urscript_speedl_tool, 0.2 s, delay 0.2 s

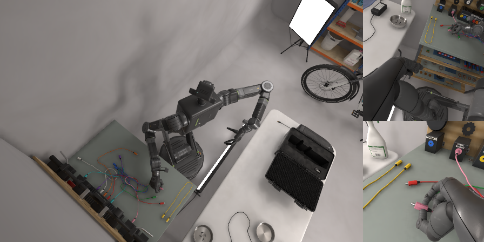R 60 1692 331, 45 85 -27, -45 -5 -89, 1, tips 17 36 106, 18 58 109, 6 45 62, -10 43 56, -22 42 51. L 542 1462 699, -68 66 31, 18 -27 95, 96, tips 15 12 123, 21 -106 124, 4 -106 125, -13 -107 122, -28 -104 102. Base. Camera 1720, 11 87 48, 99 -13 0

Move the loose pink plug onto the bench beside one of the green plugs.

speedl(in_tool([-0.015, 0.001, 0.030, 0.02, 0.01, -0.05]), a=5) # right
rq_move(255) # right
set_thumb([-0.002, -0.002, 0.002]) # right
set_index([-0.002, 0.000, 0.002]) # right
set_middle([0.000, 0.000, -0.005]) # right
set_ring([0.000, 0.000, 0.000]) # right
set_little([0.000, 0.000, 0.000]) # right
speedl(in_tool([0.000, 0.000, 0.000, 0.00, 0.00, 0.00]), a=5) # left
rq_move(0) # left
set_thumb([0.000, 0.000, 0.000]) # left
set_index([0.000, 0.000, 0.000]) # left
set_middle([0.000, 0.000, 0.000]) # left
set_ring([0.000, 0.000, 0.000]) # left
set_little([0.000, 0.000, 0.000]) # left
set_base([0.000, 0.000, 0.00])
